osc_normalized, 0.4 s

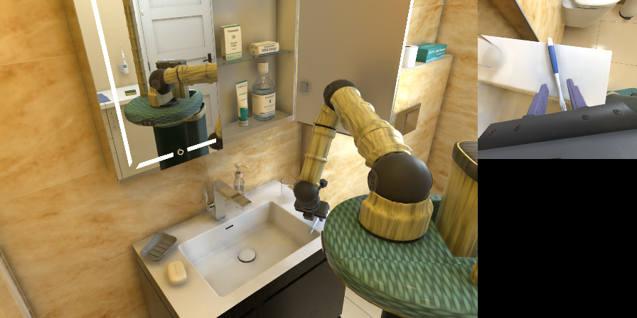R 183 -395 41, -21 -52 -83, -93 37 0, 36. Camera 282 616 809, 16 -87 -46, -99 -15 -5

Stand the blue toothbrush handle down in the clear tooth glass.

[-0.001, -0.004, -0.008, 0.000, 0.000, 0.000, 0.34]
